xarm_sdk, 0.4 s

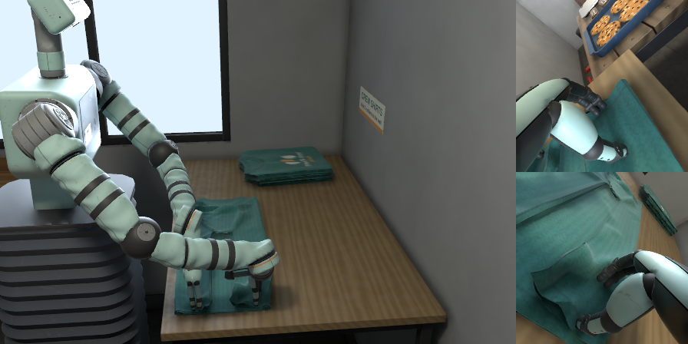R 487 -180 15, 0 0 -100, 9 100 0, 51, tips 13 6 104, 18 70 105, 3 70 105. L 321 -185 15, 0 -1 -100, -18 98 -1, 51, tips 12 -7 104, 17 -71 105, 3 -71 105. Base. Camera 387 -1358 856, 8 92 -38, 100 -9 0
right.set_servo_cartesian([486.6, -179.9, 14.9, 179.9, -0.1, 175.0])
right.set_gripper_position(536)
right.move_thumb(12.6, 6.4, 104.1)
right.move_index(17.8, 69.9, 105.0)
right.move_middle(3.3, 69.8, 104.7)
left.set_servo_cartesian([321.4, -184.7, 15.1, -179.5, 0.1, -169.7])
left.set_gripper_position(540)
left.move_thumb(12.2, -7.4, 104.4)
left.move_index(17.3, -71.3, 105.3)
left.move_middle(3.2, -71.1, 105.1)
base.move(0.0, 0.0, 0.0)

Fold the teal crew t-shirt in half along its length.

right.set_servo_cartesian([486.9, -175.9, 11.4, 179.9, -0.2, 175.0])
right.set_gripper_position(288)
right.move_thumb(12.3, 14.2, 104.2)
right.move_index(17.8, 62.1, 105.0)
right.move_middle(3.3, 63.0, 104.7)
left.set_servo_cartesian([320.8, -178.1, 11.6, -179.8, 0.0, -169.8])
left.set_gripper_position(391)
left.move_thumb(13.2, -14.2, 104.5)
left.move_index(17.3, -63.2, 105.0)
left.move_middle(3.2, -63.5, 104.9)
